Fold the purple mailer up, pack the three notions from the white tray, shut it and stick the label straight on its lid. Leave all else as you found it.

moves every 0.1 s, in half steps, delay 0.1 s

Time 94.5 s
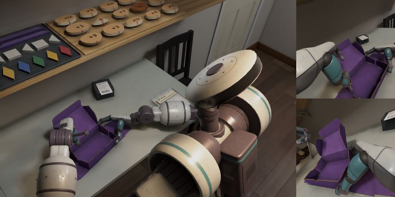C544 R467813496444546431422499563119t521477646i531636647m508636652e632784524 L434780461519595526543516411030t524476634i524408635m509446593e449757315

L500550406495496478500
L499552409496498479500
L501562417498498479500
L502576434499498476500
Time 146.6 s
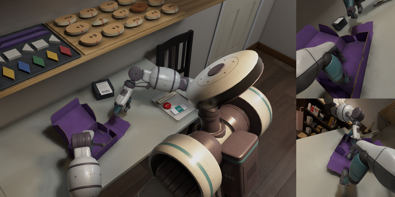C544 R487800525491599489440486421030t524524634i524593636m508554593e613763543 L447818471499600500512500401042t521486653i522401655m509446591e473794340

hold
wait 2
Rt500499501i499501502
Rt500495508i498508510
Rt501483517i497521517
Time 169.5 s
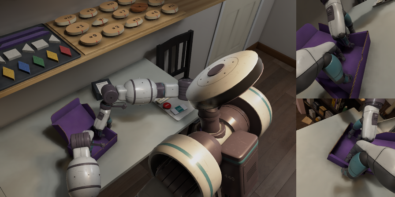C544 R466813501514597519441524423012t522537652i523584654m509554588e578760539 L448818471500600500511500401041t523484653i522399654m509446593e473793340

Lt501502500i499498500
Ri501494499 Lt502503500i499497500
Lt502504501i499495501
Lt502505501i499494501
Lt502506501i499492500
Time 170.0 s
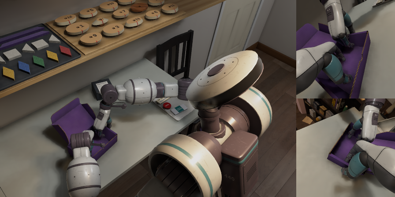C544 R466813501514597519441524423011t522538652i523584654m509554588e578760539 L448818471500600500511500401041t523484653i522400655m509446593e473793340

Lt502508501i499491500
Lt502509501i499490500
Lt501510501
Lt501511500i499493499
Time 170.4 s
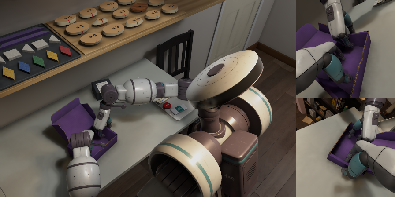C544 R466813501514597519441524423011t522538652i523584654m509554588e578760539 L447818471500600499511499401045t523485654i521394655m509446593e472793340

Lt501512500i500495499
Lt501513499
Lt501514500i501498500
Lt500514499i500499500
Lt500515499
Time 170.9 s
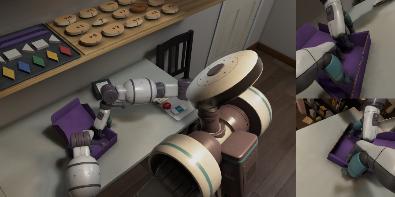C544 R466813501514597519441524423011t522538652i523584654m509554588e578760539 L447818471500600499512499401048t523486653i521390654m509446593e472793341

Lt500516499i501500500
Li500501500
hold
hold
Li501502501
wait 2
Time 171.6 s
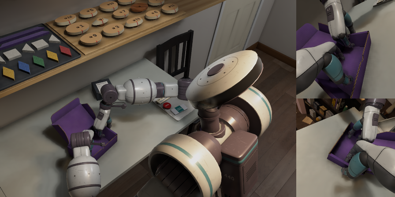C544 R466813501514597519441524423011t522538652i523584654m509554588e578760539 L447818472500600500512500401049t523488653i521392654m509446593e472794341

Li501502500
hold
Li501503500
hold
hold
Li501504500
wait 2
Li501505501
R502512508500500500500 Lt501513499
R498508510482500513500
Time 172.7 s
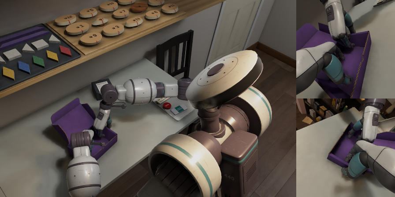C544 R466813501514597519441524423011t522538652i523584654m509554588e578760539 L447818472500600499512499401049t523488653i521392654m509446593e472794341

R494504510463500528500
R491500505471502522500t500498500i500497500 Lt502512500i501506500
R487502497494502505500t500497501i500501501m499500502 Lt502511500
R485504492506500495500t499493501i499506501m499500502 Lt502510500
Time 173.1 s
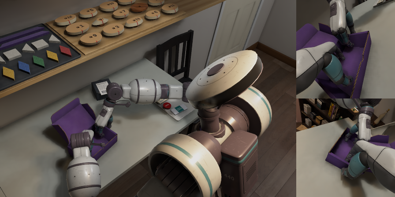C544 R465813501502600503439503421011t522536652i523581654m509555589e586765538 L447818472500600500512500401050t523490652i521393655m509446593e473794340

R486502489508500494500t499497501i499503501m500500503 Lt502508500
R489498492503500496500t499495500i499506500 Lt503507500
R494496492496500502500t499501500i499501500m500500502 Lt503506500
R493492495492500506500t500499499i499504499m500500501
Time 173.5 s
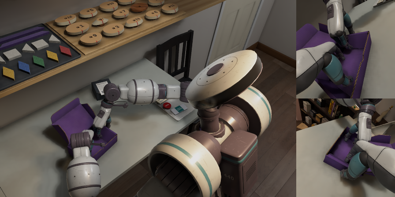C544 R463813500505600507439508421022t521528654i522586655m509555591e582764538 L447819472500600500512500401050t523490651i521393654m509446593e473794340

R494492496488500508500t500502499i499501499 Lt503505501
R494488496482500513500t500500499i499505499e524510499 Lt503504501i501506501
R496486497477500516500 Lt502503501
R500482500469500522500t501500499i499507500
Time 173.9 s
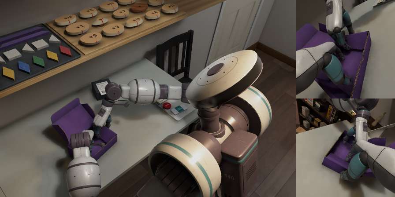C544 R462810498498600499439498421030t521522654i522590654m509555592e585766538 L447819472500600500511500401050t524489652i521392654m509446593e473794340

R501480502461500529500t501502499
R504478507456500533500t501500499i499507500 Li501507501
R503478510455500534500t501502499i500502500 Li501508500
R505478513455500534500t501500499i500503500
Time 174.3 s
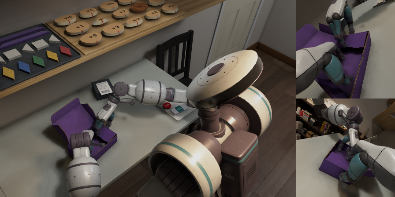C544 R463805498479594473443466425040t521516653i521597654m509555592e596773534 L447819472500600501511501401049t524488652i521392655m509446593e473793340

R507482514454500534500t501502500i500501500 Lt502504501
R507488514459500530500t500499500i500504500
R507498514467500523500t500501500i500501500 Lt501504502i501508500
R505504509479500515500t500499500i500503500e505524475
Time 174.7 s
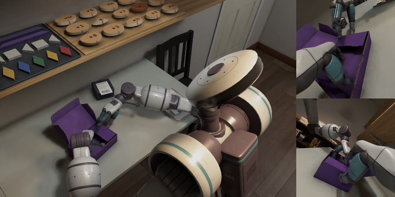C544 R464800500458574447455433441044t522513653i521600654m509555592e602785524 L447819472500600500511500401049t523488652i521392655m509446593e473793340

R501512506t500502500i500499500e503510492
R499514503501500497500t500503501
R498516501506500495500t500502501 Lt501506501
R496516500508500494500
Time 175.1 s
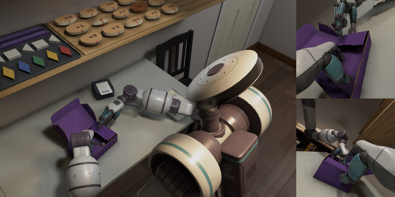C544 R465800501454567441459425447044t521514653i521601654m509555592e603788521 L447818472500600499512499401047t523488653i521395654m509446593e472794341

R496518500510500493500t500507500i501494500m500499499 Lt501507501
R496516500511500490500m500499498 Li501505501
R496514500511500490500i501494500m500500497 Lt501508500
R496512500510500493500t500506500i500495500m500500497 Lt501509500i501504501
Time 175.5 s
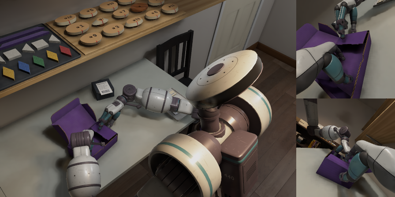C544 R465803502458573446455431442037t521518653i522596654m509554592e603786523 L447818472500600499512499401047t523488654i521395655m509446593e472793341

R495508503508500494500t500505500i500495500
R494502501506500495500t500506500i500496500 Lt501510500i501503500
R493500499504500496500t500506499i500496499 Li501502500
R492500497506500495500t500507499i500496500 Lt501511500
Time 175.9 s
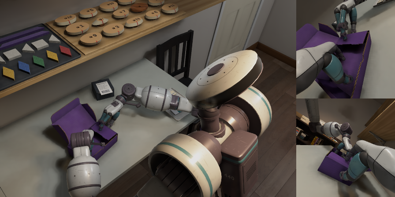C544 R465805502461578451452437438029t522522653i522591654m509554589e603784526 L447818472500600500512500401047t523488654i521396655m509446593e472794341

R492498497510500493500i500496500
R493500495520500486500t500506499i500497500 Lt500512499i500501500
R493506490530500476500t500506500i500497500
R490512489538498469500i500497500 Lt500513499i500500499
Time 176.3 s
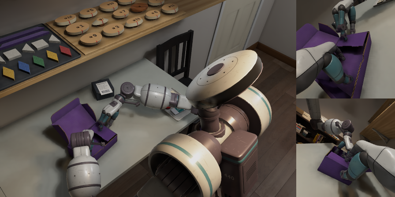C544 R465805501467584458448446433023t521527653i522586654m509554589e602780529 L447818472500600500512500401047t523488654i522396655m509446593e472794341

R493518490540498469500t501505500i501497500e461440542
R494522492537500470500t501505499i501496499 Li501499500
R496522496534500474500t501505499
R497522499529500478500i500497500 Li501499501
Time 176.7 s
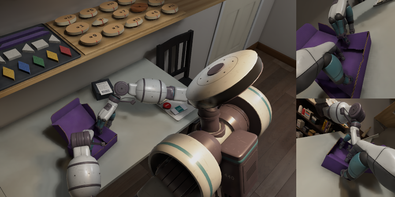C544 R464808501487598483441478423018t521531653i523584654m509554589e594769537 L447818472500600499512499401048t523489653i521395654m509446593e472793341

R498520501527500482500t501504500i500497500 Lt501514500
R501520502522500482500i500496500 Li500498500
R501518502519500484500t500504500m500500499 Li500498500
R501516502518500487500 Lt500515499
